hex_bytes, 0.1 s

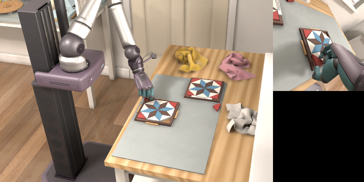R -18 1092 1494, 0 100 0, 44 0 -90, 15, tips 17 26 107, 17 67 108, 6 44 68, -10 41 61, -21 40 55. Base. Camera 1123, -4 57 82, 100 7 0

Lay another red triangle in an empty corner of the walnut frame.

8067FE82E80F81481DDEF800800800800800800800800800800800800800800800800800800
